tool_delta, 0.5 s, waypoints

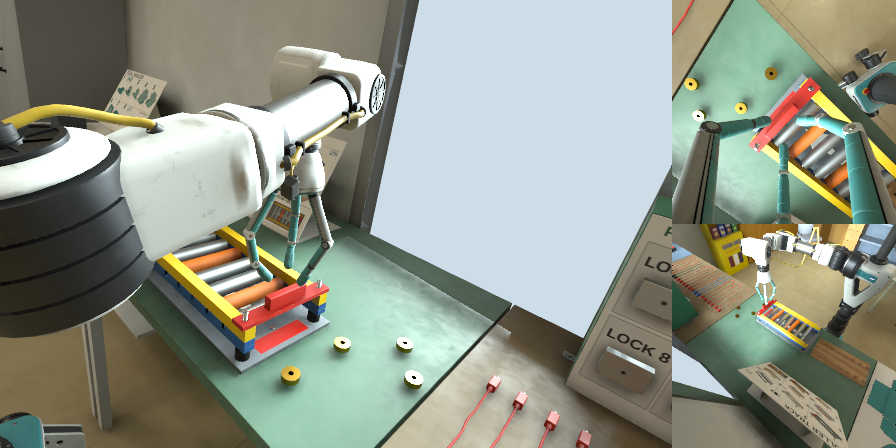R -31 317 532, 1 100 1, -86 0 51, 45, tips 0 -29 200, 25 14 199, -25 14 199. Base. Camera 453, 6 38 92, 99 -16 0

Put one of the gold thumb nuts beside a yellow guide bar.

R480463497499501418501t500500500i500500500m500500500 B500500500
